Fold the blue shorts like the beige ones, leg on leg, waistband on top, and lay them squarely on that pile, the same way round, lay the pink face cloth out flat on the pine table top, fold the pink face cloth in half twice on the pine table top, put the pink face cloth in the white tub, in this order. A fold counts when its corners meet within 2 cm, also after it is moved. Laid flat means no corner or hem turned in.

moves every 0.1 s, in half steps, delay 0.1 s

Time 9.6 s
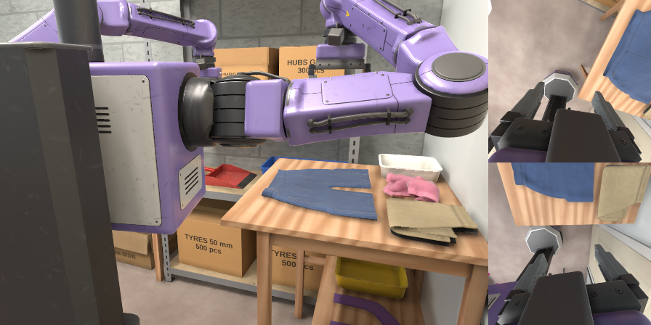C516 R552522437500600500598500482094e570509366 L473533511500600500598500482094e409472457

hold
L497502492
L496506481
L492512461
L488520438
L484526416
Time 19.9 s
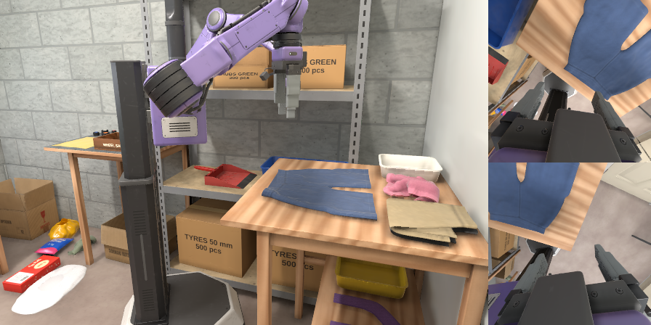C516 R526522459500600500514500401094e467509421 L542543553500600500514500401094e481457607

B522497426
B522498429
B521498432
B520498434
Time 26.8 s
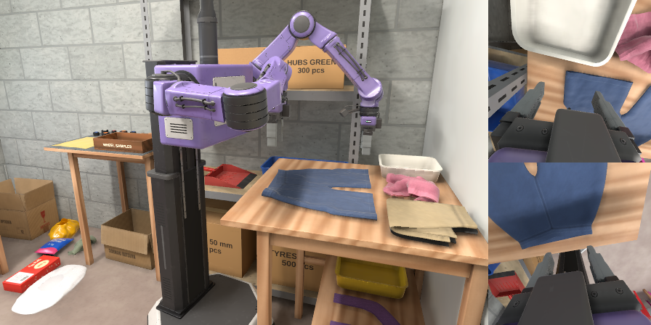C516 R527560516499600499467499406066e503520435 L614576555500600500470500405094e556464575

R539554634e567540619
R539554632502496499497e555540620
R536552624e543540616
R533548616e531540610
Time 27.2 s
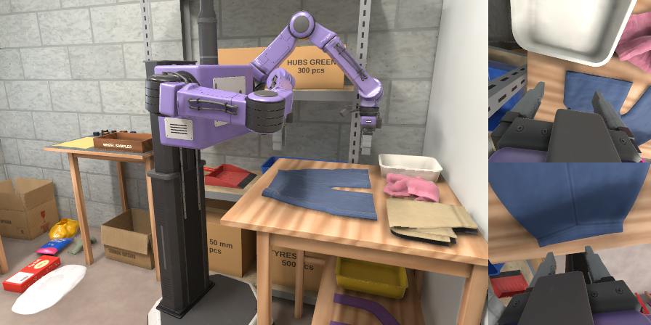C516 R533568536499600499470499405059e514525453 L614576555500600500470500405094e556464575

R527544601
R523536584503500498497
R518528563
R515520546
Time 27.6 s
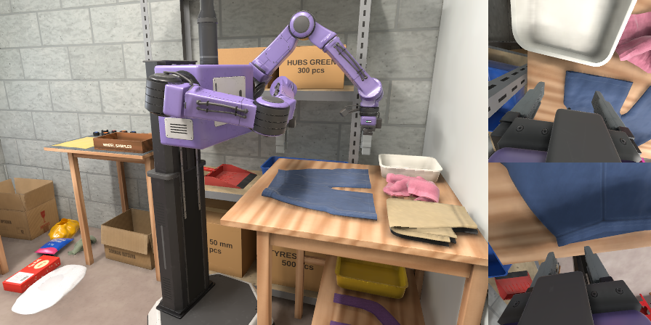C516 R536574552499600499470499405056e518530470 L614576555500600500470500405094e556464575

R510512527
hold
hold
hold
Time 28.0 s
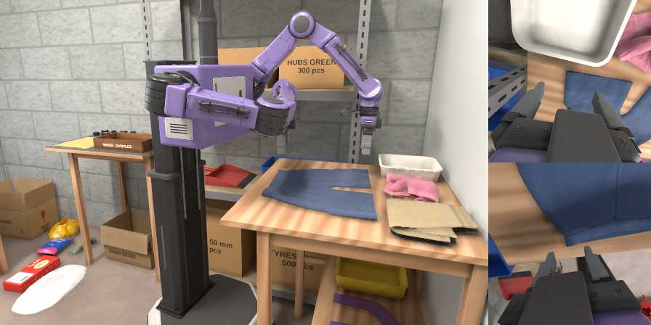C516 R538576556500600500470500405056e519531475 L614576555500600500470500405094e556464575

hold
R500510500e498512504 L500508500500500500493
R500522500500500500495e496520501 L500520500500500500476
R500542503e493532505 L501540502
R500558503500500500491e490542507 L503558500499500498483
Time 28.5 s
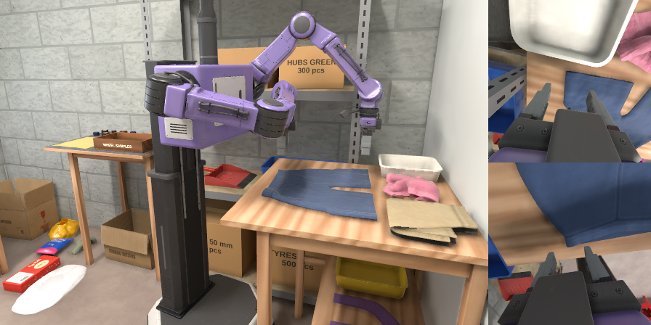C516 R538578557500600500470500405056e519533475 L614578555500600500470500405070e557465575

R501568504e487546506 L503570500
R498572504500500500490e487546509 L503572500499500498493
R500562503e487538506 L501562502500500500500
R497548502e491530504 L501548502
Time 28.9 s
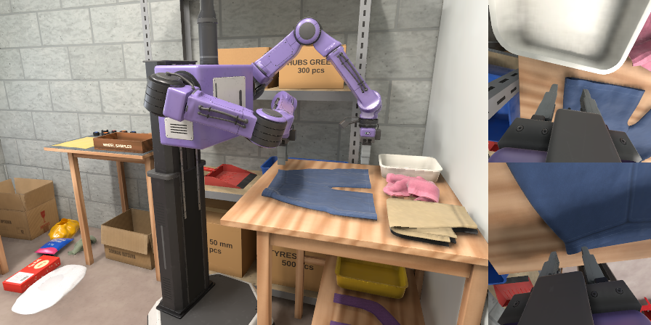C516 R538588557500600500470500405046e517539476 L615588555500600500470500405046e561470573

R498528501
L500514500
hold
hold
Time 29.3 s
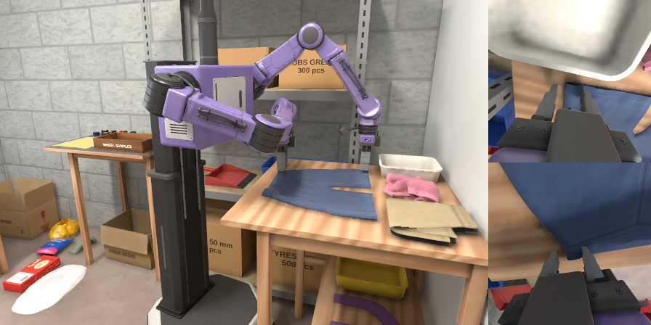C516 R538593558500600500470500405046e516543476 L615593555500600500470500405046e564474573

hold
R500502500 L500502500
R500506500 L500506500
R500512500 L500512500
R500516500 L500516500
R500520500 L500520500
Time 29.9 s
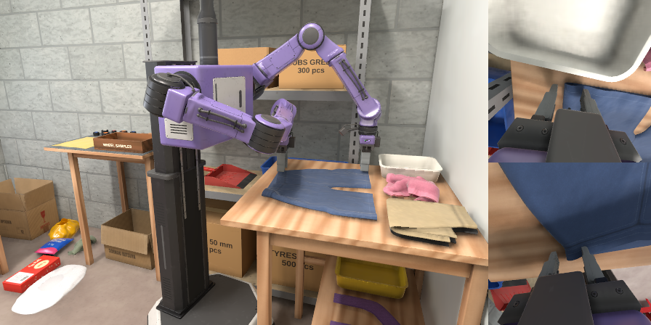C516 R538594558500600500470500405046e516543477 L615594555500600500470500405046e564474572

R500520500 L500520500
R500518500 L500516500
R500512500 L500512500
R500508500
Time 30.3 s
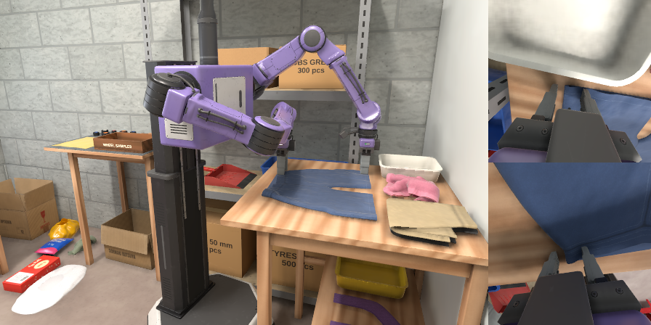C516 R538597558500600500470500405046e515544477 L615597555500600500470500405046e565476572

hold
R500508500500500500500
hold
hold
R500506497500500500495e495510496 L499506498500500500495
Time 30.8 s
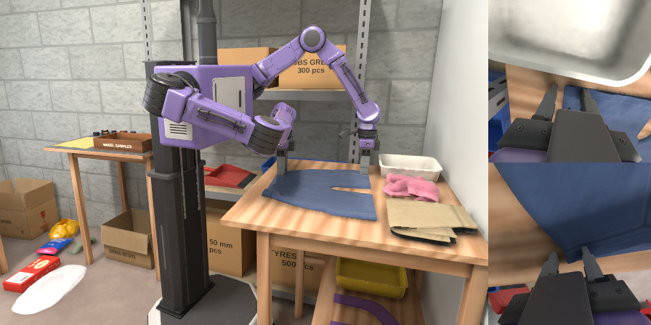C516 R538597558500600500470500404046e515544477 L615597555500600499470500405046e566476572

R499506496501500502490 L497506495501500502490
R498506494 L497506495
R498506494503500500495 L498506494503500500495
R499506491 L497504492
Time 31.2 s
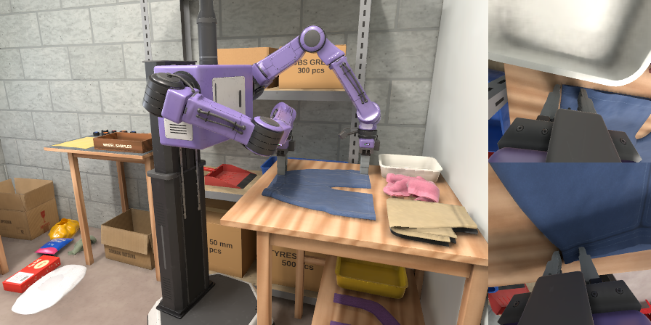C516 R537597557500600499471499404036e515545477 L615597555500600499470499405036e566476572

R498506490502500499495 L497506492502500499495
R498506490 L496506491
R498506490500500500495 L496506491500500500495
R499506491 L496506491
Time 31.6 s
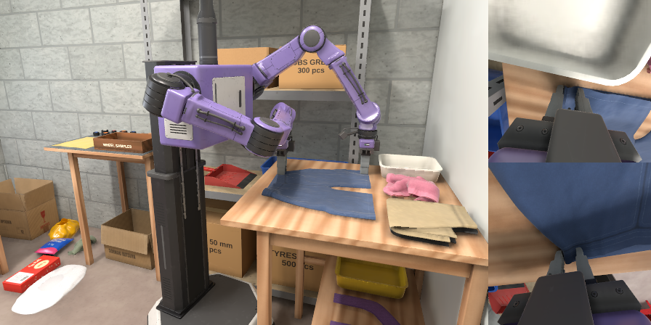C516 R537597556500600500471500404025e515545475 L614597554501600500470500405026e565476571

R499506491500500500495 L496506491501500502495
R498506490 L496506491
R499506491 L497506492
R499506491
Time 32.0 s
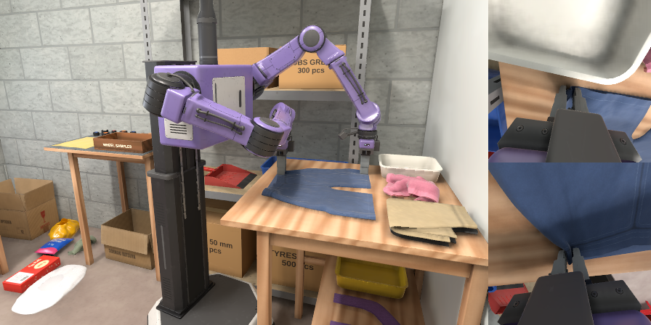C516 R537597555501600500471500404015e515545474 L614597553500600500470500405016e565476570

hold
hold
hold
hold
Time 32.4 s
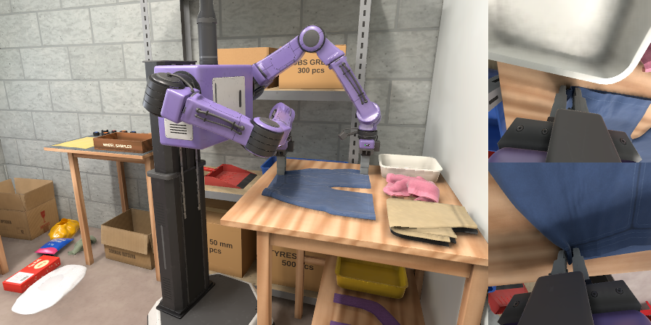C516 R536597554501600500471500404015e515545473 L614597552500600500470500405016e565476570

R500506493500500503492 L498504494500500500492
R498504490500500503492 L498504490500500500492
R498504490501500502493 L498504490
R497504492500500500500 L497504492501500502495
R499504496
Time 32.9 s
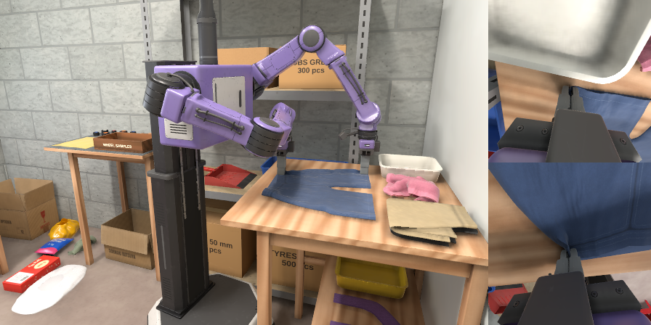C516 R536597553500600500471500404005e514545472 L614597551501600500470500405006e565476569

hold
hold
L500504500500500500500
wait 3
R500500497e497506500 L499496498
R499494496 L499486498
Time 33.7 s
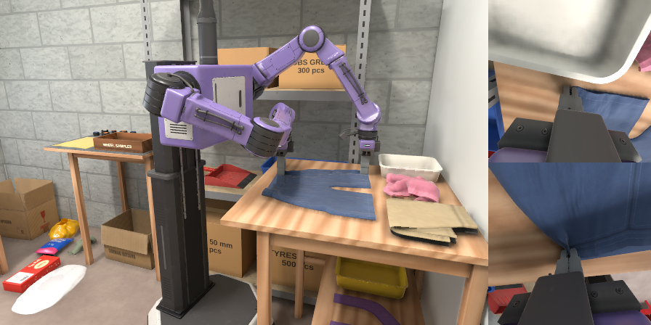C516 R536597553500600500471500404005e514544472 L613597551500600500470500405003e565476569

R499482496 L498470497500498500500
R498470494500498500500 L498454494
R498462494500496500500 L496440491500496500500
R497458492500494500500e506478491 L494434487500494500500
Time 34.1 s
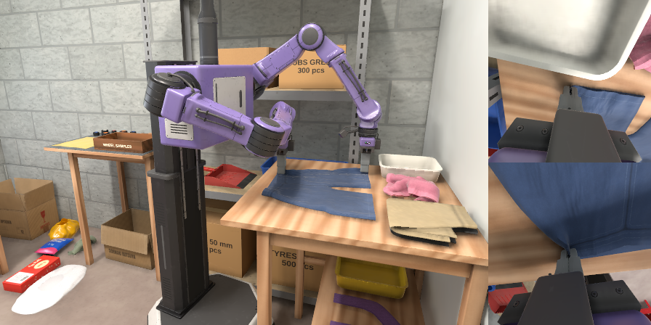C516 R536595552500600500471500404005e515544471 L613593550500600500471500404003e563474569

R496458488500494500500e505480489 L493432483500492500500
R495460486500492500500e504482488 L493432480500492500500
R494460485500492500500e504480485 L493432476500490500500
R493462483500490500500 L490432473501490502500
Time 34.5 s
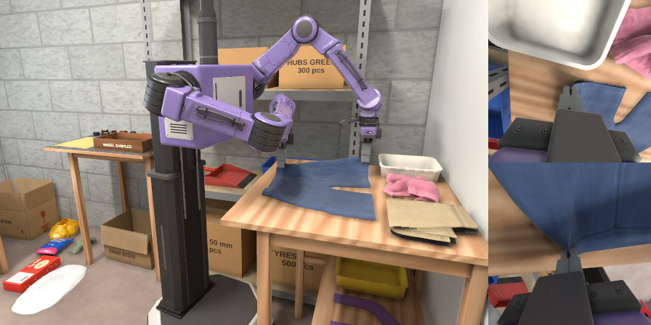C516 R536588551500600500474500403005e516540470 L613583548500600500474500403003e558468569

R492464481500490500500 L488434469501490502500
R493466480500490500500 L487436468500490500500
R494466477498490501500 L487440465500492500500
R491468477498490501500 L486442463500492500500
